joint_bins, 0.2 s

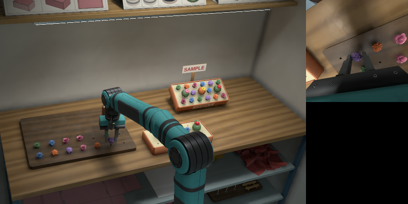R joints -19 4 102 0 74 18, 659 201 54, 0 0 -100, -1 100 0, 32. Base. Camera -756 440 1190, 81 -24 -54, -22 -97 10

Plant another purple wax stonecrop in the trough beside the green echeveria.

133 126 118 128 140 123 68 128 128 128
